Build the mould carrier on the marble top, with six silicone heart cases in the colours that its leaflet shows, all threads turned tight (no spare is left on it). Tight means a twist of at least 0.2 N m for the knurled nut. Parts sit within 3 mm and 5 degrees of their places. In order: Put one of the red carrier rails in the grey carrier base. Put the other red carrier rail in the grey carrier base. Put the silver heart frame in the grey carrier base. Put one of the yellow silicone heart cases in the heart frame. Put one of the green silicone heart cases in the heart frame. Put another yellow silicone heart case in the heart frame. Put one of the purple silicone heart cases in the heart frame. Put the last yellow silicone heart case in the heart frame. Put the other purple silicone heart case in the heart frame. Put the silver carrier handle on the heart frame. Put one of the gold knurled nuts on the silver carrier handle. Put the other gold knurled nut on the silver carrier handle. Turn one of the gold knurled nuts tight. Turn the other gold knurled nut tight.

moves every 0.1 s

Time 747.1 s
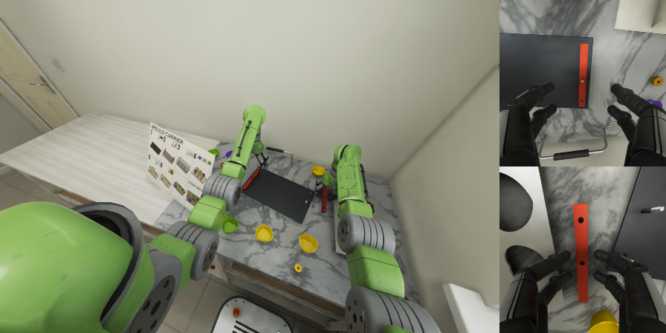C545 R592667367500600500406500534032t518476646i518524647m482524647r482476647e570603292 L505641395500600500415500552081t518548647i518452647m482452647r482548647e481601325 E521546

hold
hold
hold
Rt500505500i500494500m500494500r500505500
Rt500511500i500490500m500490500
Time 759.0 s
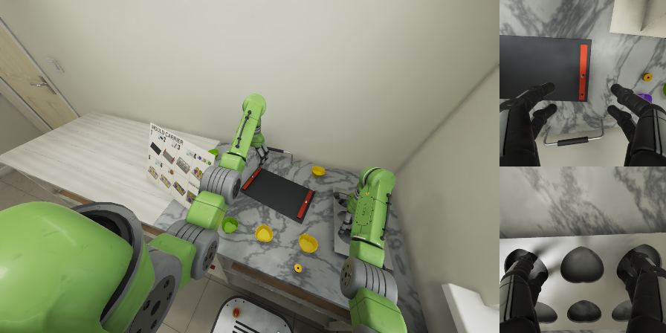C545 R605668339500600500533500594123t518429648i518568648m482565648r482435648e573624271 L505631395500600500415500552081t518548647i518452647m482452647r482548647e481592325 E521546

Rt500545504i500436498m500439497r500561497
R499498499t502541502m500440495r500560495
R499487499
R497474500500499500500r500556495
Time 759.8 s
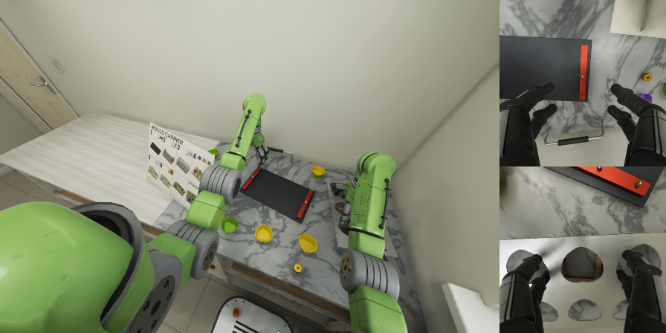C545 R598654342500600500521500598115t514433649i518564649m482561650r482441650e569616275 L505631395500600500415500552081t518548647i518452647m482452647r482548647e481592325 E521546

R439499524501469499500i498440496m498442495r498555495
R439501524501469499500t506541502i498440496m498442495r498555495
R439503524501469499500i498440496m498441495r498555495
R440503523501469499500i498440496m498441495r497555495
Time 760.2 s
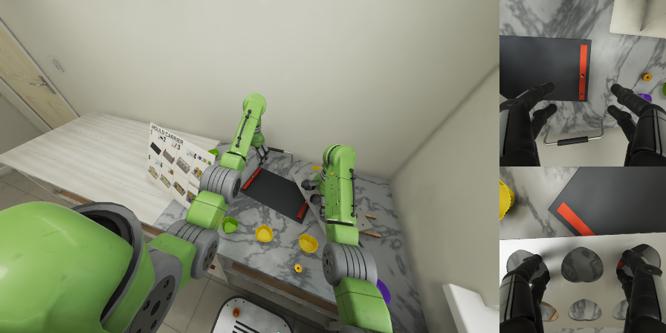C545 R571654353501600501472500596115t514433649i518564649m482561650r482441650e559615280 L505631395500600500415500552081t518548647i518452647m482452647r482548647e481592325 E521546

R439503523501468499500i497440496m497442495r497555495
R440502523502469499500i497440496m497442495r497555495
R441502523502470499500i497440496m497441495r497555495
R445502522502471499500i496440496m497441495r496555495
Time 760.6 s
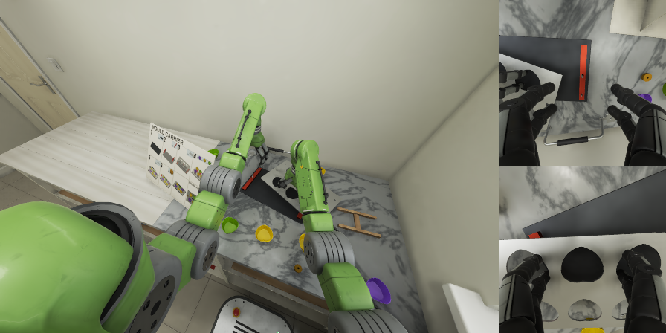C545 R546656363502600501433500575115t514433649i518564649m482561650r482441650e548612287 L505631395500600500415500552081t518548647i518452647m482452647r482548647e481592325 E521546

R454501518502476499500t507541502i496440496m496441495r496555495
R467500512502483500500i496440496m496442495r496555495
R483498505502491500500i496440496m496441495r496555495
Ri496440496m496441495r495555495e498485501
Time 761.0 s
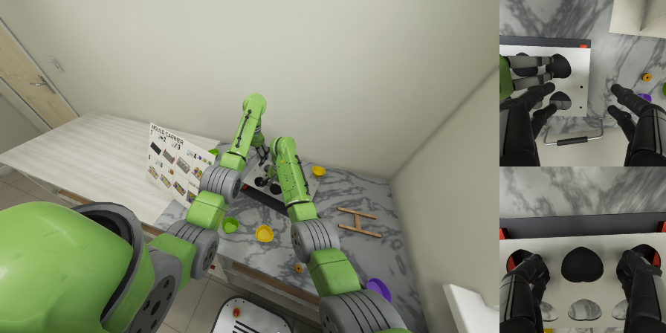C545 R532657369502600502416500554115t514433649i518564649m482561650r482441650e542608292 L505631395500600500415500552081t518548647i518452647m482452647r482548647e482592324 E521546

R502497499i495440496m495441495r495555495
Rt507542502i495440496m495441495r495555495
Ri495440496m495441495r495555495
Ri495440496m495441495r495555495
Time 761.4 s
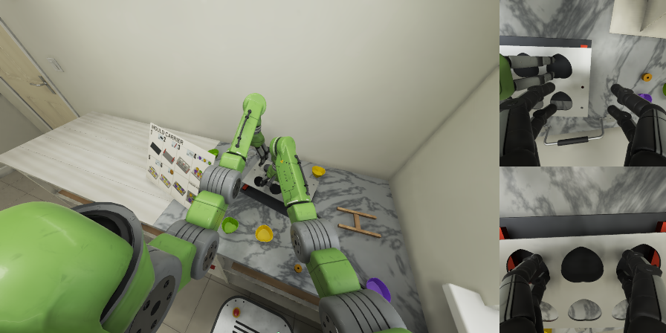C545 R532657370502600503416500554115t514433649i518564649m482561650r482441650e541608292 L505631395500600500415500552081t518548647i518452647m482452647r482548647e481592325 E521546

R501498499i494440496m494441495r494555495
R502498499i494440496m494441495r494555495
Ri494440496m494441495r494555495
Rt508542502i494440496m494441495r494555495
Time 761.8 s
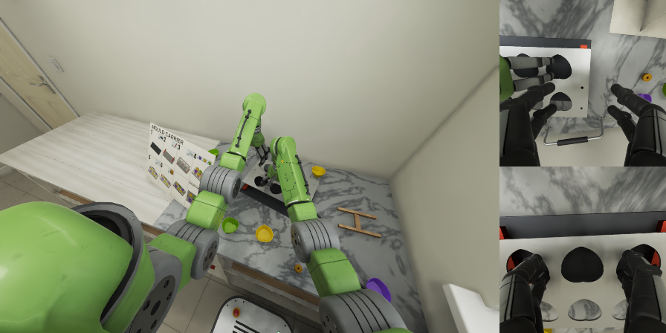C545 R532657370502600503416500554115t514433649i518564649m482561650r482441650e542608292 L505631395500600500415500552081t518548647i518452647m482452647r482548647e481592324 E521546

Ri493440496m493441495r493555495
Ri493440496m493441495r493555495
R499499495i493440496m493441495r493555495
R496502490500501500500i493440496m493441495r493555495
R493505485i493440495m493441494r493555494
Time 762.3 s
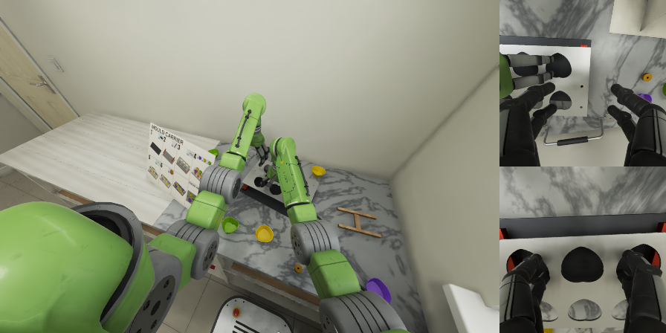C545 R531658368501600503416500555115t515433649i518564649m482561650r482441650e541609291 L505631395500600500415500552081t518548647i518452647m482452647r482548647e481592324 E521546

R493505484499501500500i492440495m492441494r492555494
R494503488t508542501i492440495m492441494r492555494
R497501494i492440495m492441494r492555494
R500501498i492440495m492441494r492555494
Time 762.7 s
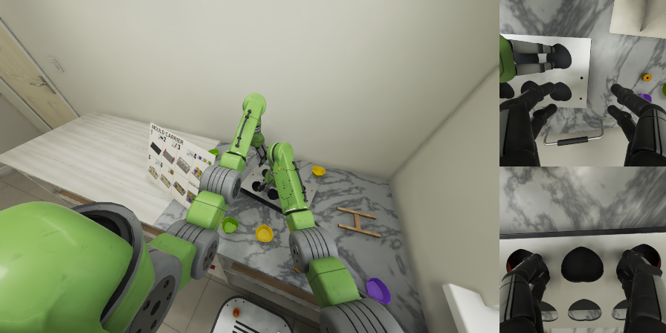C545 R529660364501600501417500556115t515433649i518564649m482561650r482441650e541612288 L505631395500600500415500552081t518548647i518452647m482452647r482548647e481592325 E521546

R501503499i492440495m492441494r491555494
R501506498i491440495m491441494r491555494
R500507498i491440495m491441494r491555494
R501508498i491440495m491441494r491555494
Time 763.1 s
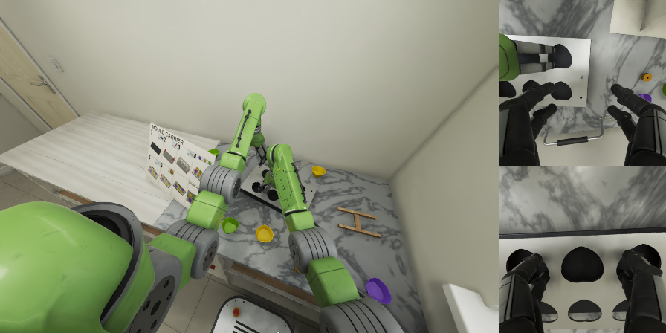C545 R529663364501600501417501555115t515433649i518564649m482561650r482441650e541613288 L505631395500600500415500552081t518548647i518452647m482452647r482548647e481592325 E521546

R501508498i491440495m491441494r491555494
R501505498i491439495m491441494r490555494
Ri490440495m490441494r490555494
Ri490439495m490441494r490554494
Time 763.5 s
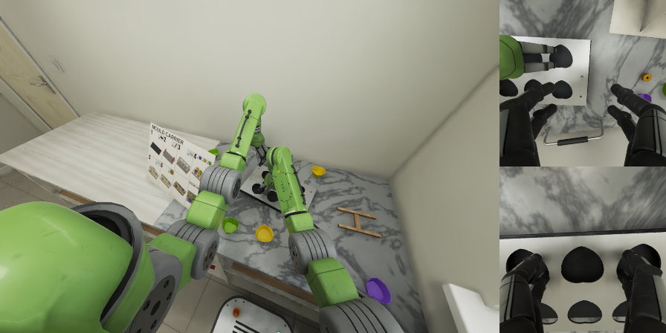C545 R529665365502600502417501556115t515433649i518564649m482561649r482441650e541614288 L505631395500600500415500552081t518548647i518452647m482452647r482548647e482592325 E521546

Ri490439495m490441494r490554494
Ri490439495m490441494r490554494
R501500498i490439495m490441494r490554495
R502499499i489439495m490442494r489554495
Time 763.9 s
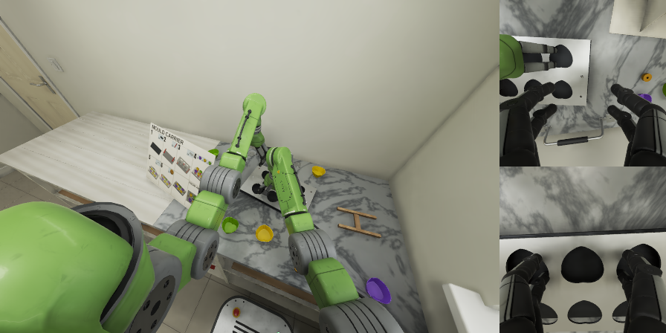C545 R529665365502600502417501555115t515433649i518564649m482561649r482441650e541614288 L505631395500600500415500552081t518548647i518452647m482452647r482548647e482592325 E521546

Ri489440495m489442494r489554495
R501499499i489439495m489441494r489554495
R500499499i489439495m489441494r489554495
R499499498i489440495m489441494r489554495
R499499497i489440495m489442494r489554495
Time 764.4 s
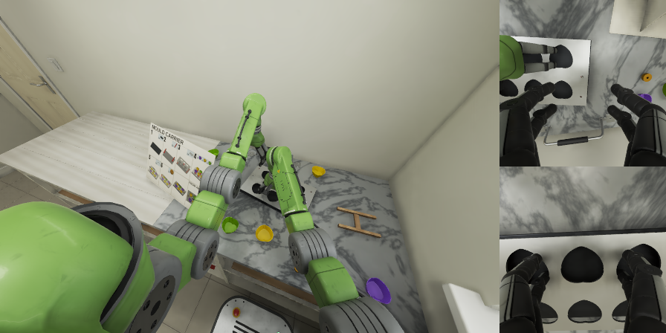C545 R529665365502600502417501556115t515433649i518564649m482561650r482441650e541614288 L505631395500600500415500552081t518548647i518452647m482452647r482548647e481592325 E521546

R500499497i488439495m489441494r488554495
R501497497i488439495m489441494r488554495
R502497497i488439495m488441494r488554495
Ri488439495m488441494r488554495
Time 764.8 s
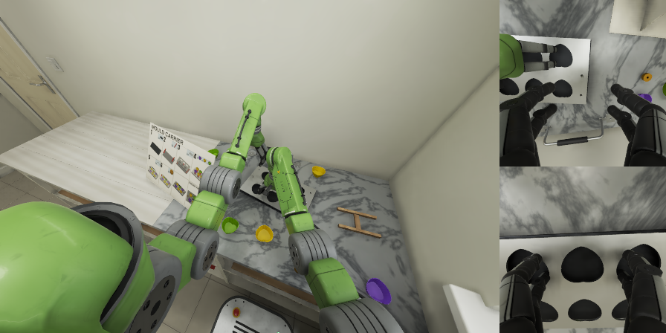C545 R529665364501600501417500555115t515433649i518564649m482561650r482441650e541614287 L505631395500600500415500552081t518548647i518452647m482452647r482548647e481592324 E521546

R503497498i488439495m488441494r488554495
R503497499i488439495m488441494r488554495
R502498499i488439495m488441494r488554495
R501498500i488439495m488441494r488554495
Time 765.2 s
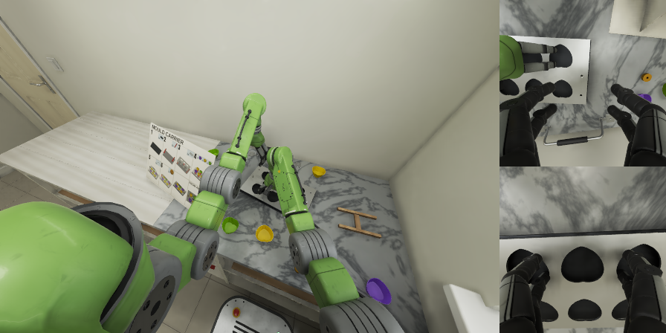C545 R529665364501600501417500555115t515434649i518564649m482561649r482441650e541614287 L506631395500600500415500552081t518548647i518452647m482452647r482548647e482592324 E521546

Ri488439495m488441494r488554495
R500497499i488439495m488441494r488554495
R500497498i488439495m488441494r488554495
R501498497i488439495m488441494r488554495
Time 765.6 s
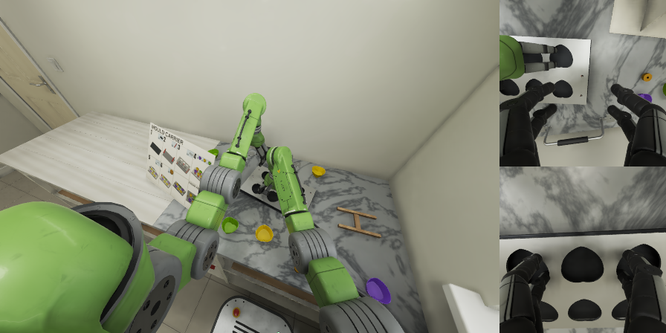C545 R529665364501600501417500555115t515433649i518564649m482561650r482441650e541614288 L505631395500600500415500552081t518548647i518452647m482452647r482548647e481592325 E521546

R501500497i488439495m488441494r488554495
R501501498i488439495m488441494r488554495
Ri488439495m488441494r487554495
Ri488439495m488441494r487554495
Ri487439495m488441494r487554495
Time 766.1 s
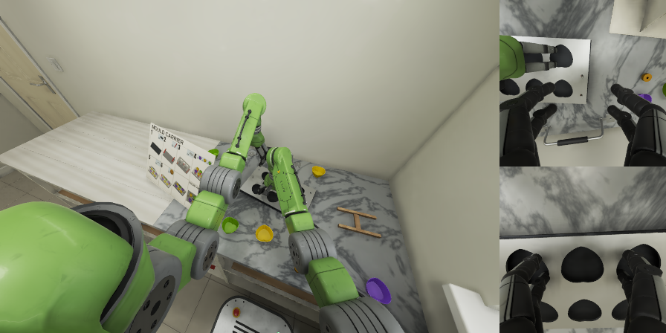C545 R529666364501600501417501555115t515433649i518564649m482561650r482441650e541614288 L505631395500600500415500552081t518548647i518452647m482452647r482548647e482592325 E521546

Ri487439495m488441494r487554495
Ri487439495m488441494r487554495
R502498500i487439495m487441494r487554495
Ri487439495m487441494r487554495
R500498500i487439495m487441494r487554495
R499498499i487439495m487441494r487554495
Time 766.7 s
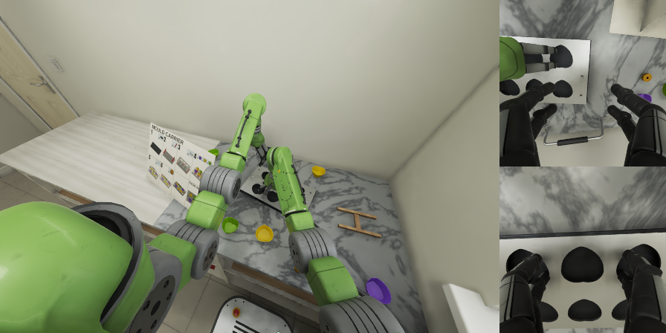C545 R529666365501600501417501555115t515433649i518564649m482561650r482441650e541614288 L505631395500600500415500552081t518548647i518452647m482452647r482548647e482592325 E521546

R499498498t508543502i487439495m487441494r487554495
R499498496i487439495m487441494r487554495
R500498495i487439495m487441494r487554495
R501499496i487439495m487441494r487554495
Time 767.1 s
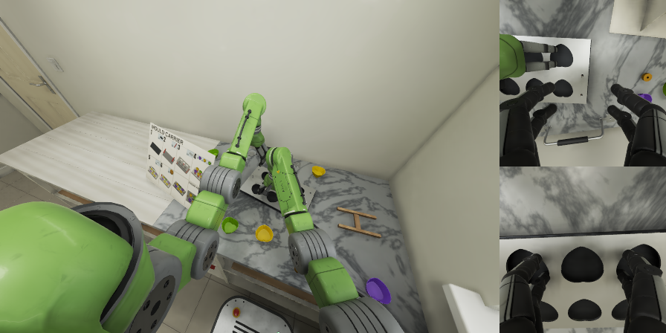C545 R529666364502600501417501555115t515433649i518564649m482561650r482441650e540614287 L505631395500600500415500552081t518548647i518452647m482452647r482548647e481592324 E521546

R502499496i487439495m487441494r487554495
R503498497i487439495m487441494r487554495
R503498498i487438495m487441494r487554495
R503499499i487438495m487441494r487554495
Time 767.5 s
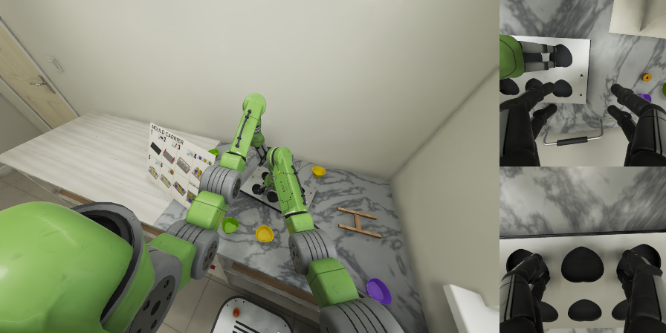C545 R529666364501600501417501555115t515433649i518564649m482561649r482441650e541614287 L505631395500600500415500552081t518548647i518452647m482452647r482548647e482592324 E521546

R503499500i487438495m487441494r487554495
R502498500i487439495m487441494r487554495
R500498500i487439495m487441494r487554495
R500499499501501500500i487439495m487441494r486554495
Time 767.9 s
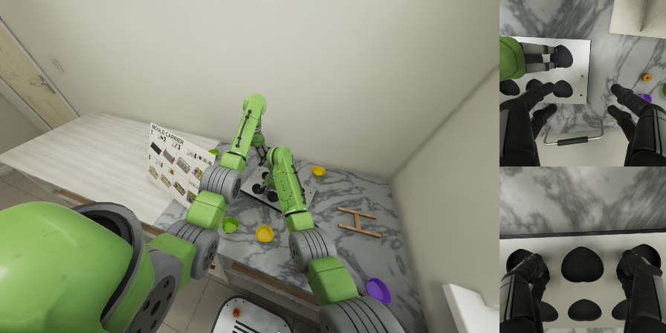C545 R529666365501600501417501555115t515433649i518564649m482561650r482441650e541614288 L506631395500600500415500552081t518548647i518452647m482452647r482548647e482592325 E521546

R500498497i487439495m487441494r486554495
R501498497i487439495m487441494r486554495
Ri486439495m487441494r486553495
Ri486439495m487441494r486554495
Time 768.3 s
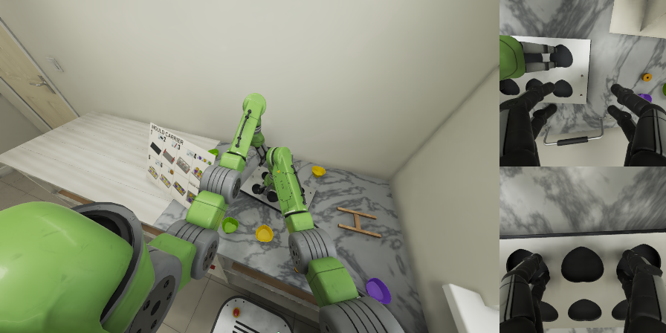C545 R529666364501600501417501555115t515433649i518564649m482561650r482441650e541614288 L505631395500600500415500552081t518548647i518452647m482452647r482548647e482592325 E521546

Ri486439495m487441494r486554495
Ri486438495m486441494r486553495
Ri486438495m486441494r486553495
Ri486438495m486441494r486553495
R501493498i486438494m486441493r486553494
R501484497i486438494m486441493r486553494
R502474500i486438494m486441493r486553494
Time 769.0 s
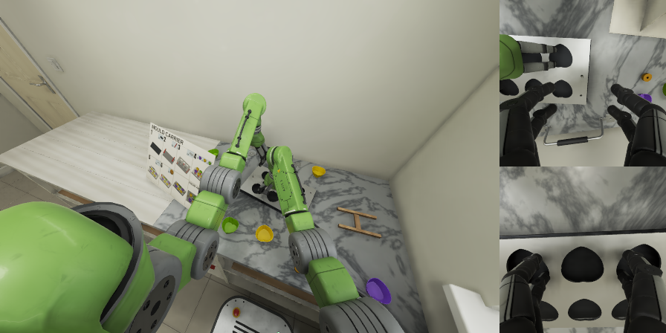C545 R529663364501600501417500555115t515433649i518564649m482561650r482440650e541614288 L505631395500600500415500552081t518548647i518452647m482452647r482548647e482592324 E521546

R504468503i486439495m486441494r486554495
R507474507i486439495m486441494r486554495
R509491510i486439495m486442494r486554495
R508504509i486439495m486442494r486554495
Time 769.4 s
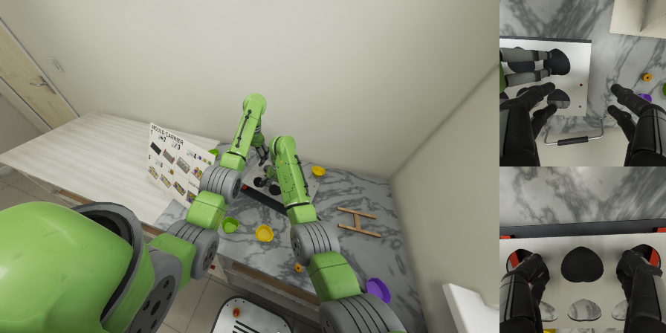C545 R531655367501600501417500556115t515433649i518564649m482561650r482440650e541608292 L505631395500600500415500552081t518548647i518452647m482452647r482548647e481592325 E521546

Ri486439495m486442494r486554495
Ri486439495m486442494r486554495
R500497498i486439495m486442494r486554495
Ri486439495m486442494r486554495
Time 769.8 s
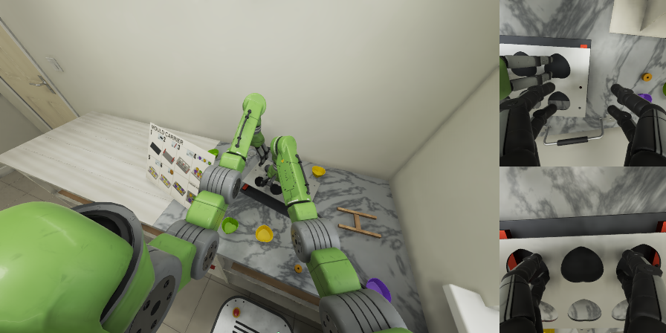C545 R532657368501600501417500556115t515433649i518564649m482561650r482440650e542608292 L505631395500600500415500552081t518548647i518452647m482452647r482548647e481592324 E521546

R499500496i486439495m486442494r486554495
R495504492500499500500i486439494m486442493r485554494
R493506489i486439494m486442493r485554494
R492506488i486439495m486442494r485554495
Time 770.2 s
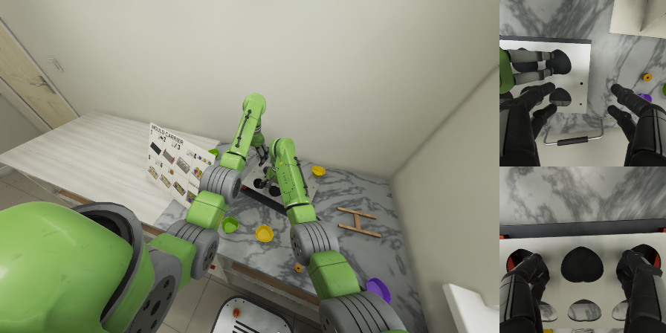C545 R530659366501600500417500555115t515433649i518563649m482561650r482440650e541610290 L505631395500600500415500552081t518548647i518452647m482452647r482548647e481592324 E521546

R494504490i486439495m486442494r485554495
Ri485439495m486442494r485554495
R500500497i485439495m486442494r485554495
R501504498i485439495m485442494r485554495
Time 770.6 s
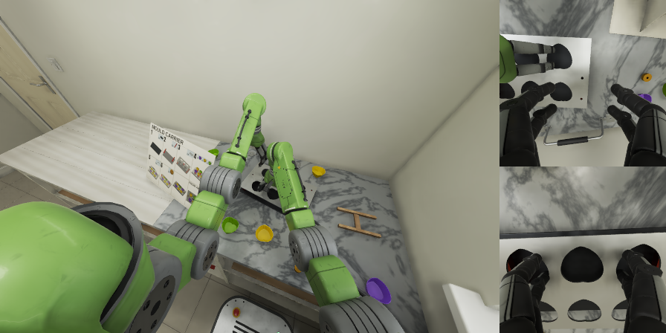C545 R529660364501600501417500555115t515433649i518563649m482560650r482440650e541612289 L505631395500600500415500552081t518548647i518452647m482452647r482548647e481592325 E521546

R501507498i485439494m485442493r485554494
R501507499i485439494m485442493r485554494
R500507499i485439494m485442493r485554494
R501507498i485439495m485442494r485554495
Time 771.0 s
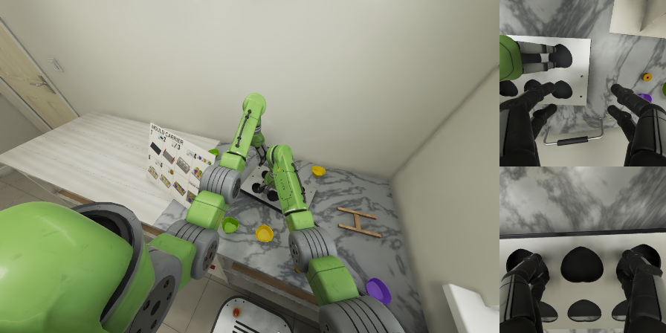C545 R529664364501600500417501555115t515433649i518563649m482560650r482440650e541613288 L505631395500600500415500552081t518548647i518452647m482452647r482548647e481592325 E521546

R500504498i485439495m485442494r485554495
R501501498i485439495m485442494r485554495
Ri485439494m485442493r485554494
Ri485439494m485442493r485554494
Ri485439495m485442494r485554495
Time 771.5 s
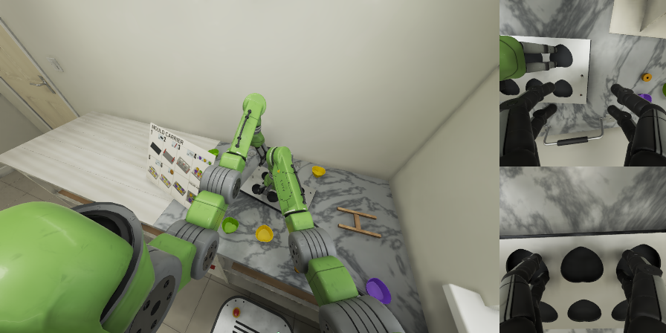C545 R529666364501600500417501555115t515433649i518563649m482560650r482440650e541614288 L505631395500600500415500552081t518548647i518452647m482452647r482548647e481592325 E521546

R501499499i485439494m485442493r485554495
Ri485439494m485442493r486554495
R501498500i485439494m485442493r486554495
Ri484439494m485442493r486554495
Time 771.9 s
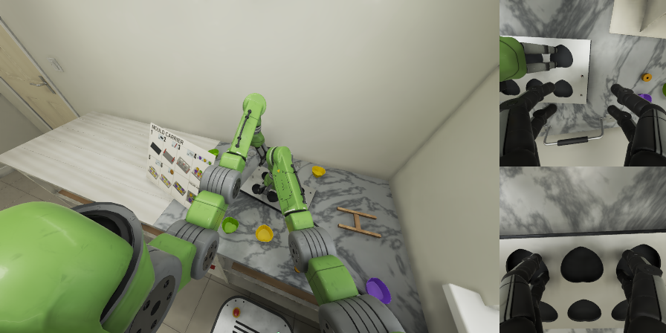C545 R529666365501600500417501555115t515433649i518563649m482560650r482440650e541614289 L505631395500600500415500552081t518548647i518452647m482452647r482548647e481592325 E521546

R500498499i484439494m484442493r486554495
R499498498i484439494m484442493r486554495
R499498497i484439494m484442493r486554495
R500498496i484439494m484442493r486554495
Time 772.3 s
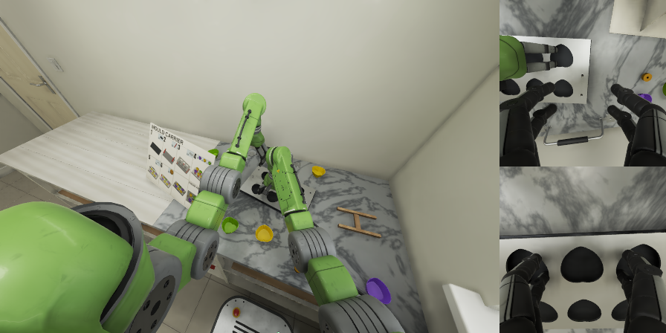C545 R529666364501600500417501555115t515433649i518563649m482560650r482440650e540614288 L505631395500600500415500552081t518548647i518452647m482452647r482548647e481592325 E521546

Ri484439494m484442493r486554495
R501499497i484439494m484442493r486554495
R502499497i484439494m484442493r486554495
R502499498i484439494m484442493r486554495
R502499499i484439494m484442493r486554495
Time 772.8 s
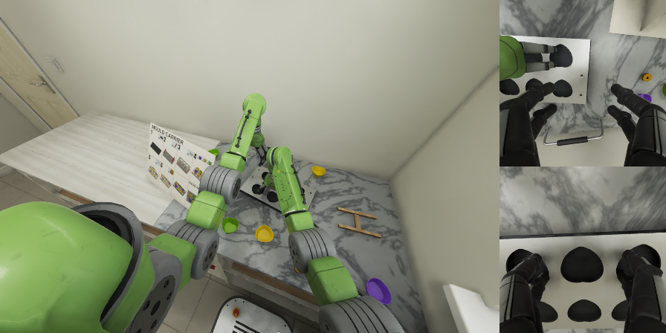C545 R529666364501600500417501555115t515433649i518563649m482560650r482440650e541614288 L505631395500600500415500552081t518548647i518452647m482452647r482548647e482592324 E521546

Ri484439494m484442493r486554495
R501498500i484439494m484442493r486554495
Ri484439494m484442493r486554495
R500498499i484439494m484442493r486554495
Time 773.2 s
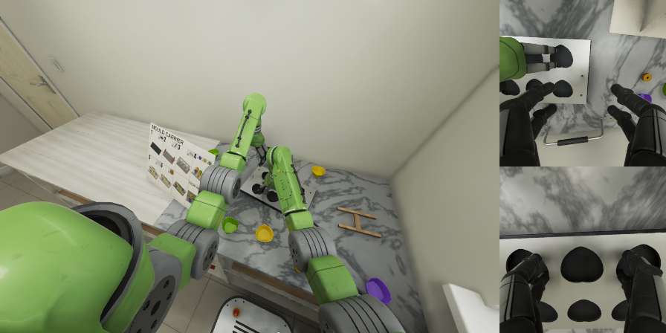C545 R529666365501600500417501555115t515433649i518563649m482560650r482440650e541614289 L505631395500600500415500552081t518548647i518452647m482452647r482548647e481592325 E521546

R500498498i484439494m484442493r486554495
Ri484439494m484442493r486554495
Ri484439494m484442493r486554495
Ri484439494m484442493r486554495
Ri484439494m484442493r486554495
R501499498i484439494m484442493r486554495
Ri484439494m484442493r486554495
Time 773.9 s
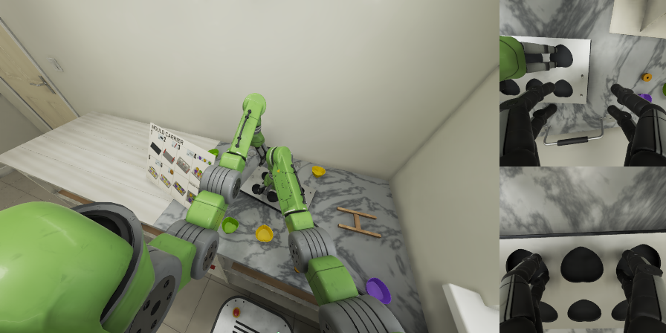C545 R529666364501600500417501555115t515433649i518563649m482560650r482440650e541614288 L505631395500600500415500552081t518548647i518452647m482452647r482548647e481592325 E521546

Ri484439494m484442493r486554495
R501498499i484439494m484442493r486554495
R502498500i484439495m484442494r486554495
R501498500i484439495m484442494r486554495
R500498500i484439494m484442493r486554494
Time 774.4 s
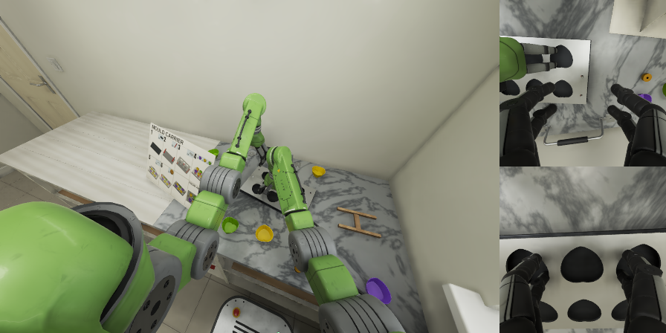C545 R529666365501600500417501555115t515433649i518563649m482560650r482440650e541614289 L505631395500600500415500552081t518548647i518452647m482452647r482548647e482592325 E521546

R499498499i484439494m484442493r486554495
R498498498i484439494m484442493r486554495
R499499496i484439494m484442493r486554495
R500499495i484439495m484442494r486554495
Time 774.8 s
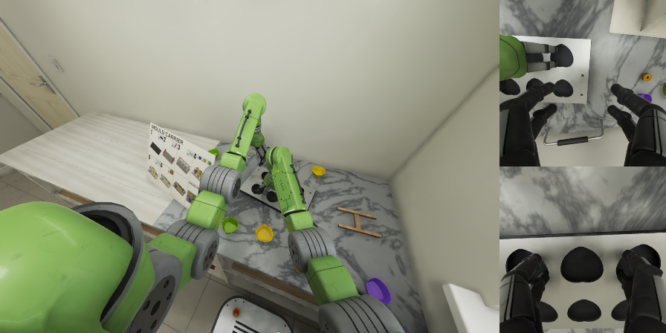C545 R528666364501600500417501555115t515433649i518563649m482560650r482440650e540614288 L505631395500600500415500552081t518548647i518452647m482452647r482548647e481592325 E521546

R501498496i484439495m484443494r486554495
R502498496i484439495m484443494r486554495
R503499497i484439494m484442493r486554494
R503499498i484439494m484442493r486554494
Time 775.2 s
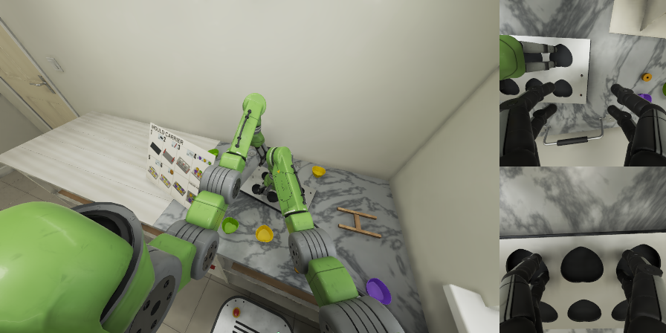C545 R529666364501600500417501555115t515433649i518563649m482560650r482440650e541614288 L505631395500600500415500552081t518548647i518452647m482452647r482548647e482592324 E521546

R503499499i484439495m484442494r486554495
R502499500i484439495m484442494r486554495
R501499501i484439495m484442494r486554495
R500498500i484439495m484442494r486554495
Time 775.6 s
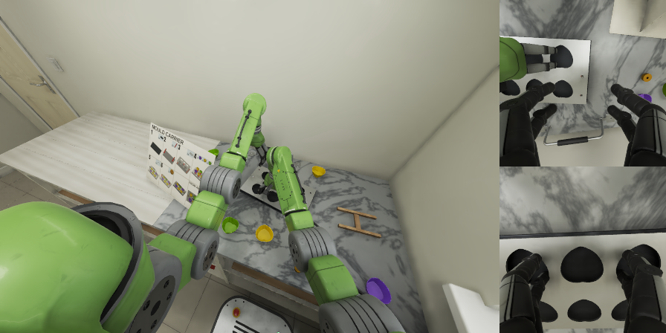C545 R529666365501600500417501555115t515433649i518563649m482560650r482440650e541614289 L505631395500600500415500552081t518548647i518452647m482452647r482548647e482592325 E521546

R499498499i484439495m484442494r486554495
R500498498i484439495m484442494r486554495
R501498497i484439495m484443494r486554495
Ri484439495m484443494r486554495
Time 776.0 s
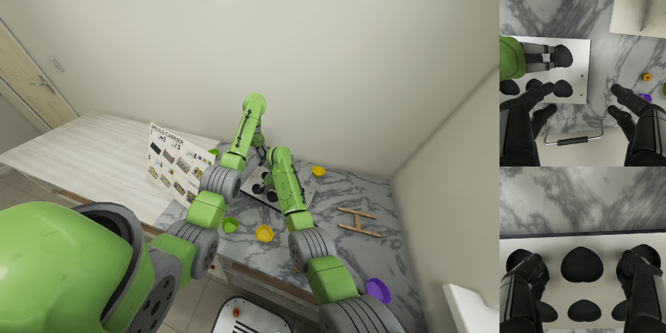C545 R529666364501600500417501555115t515433649i518563649m482560650r482440650e541614288 L505631395500600500415500552081t518548647i518452647m482452647r482548647e481592325 E521546

Ri484439495m484443494r486554495
Ri484439495m484442494r486554495
Ri484439495m484442494r486554495
Ri484439495m484443494r486554495
Ri484439495m484443494r486554495
R500493498i484439495m484442494r486554495
R500484498i484439495m484442494r486554495
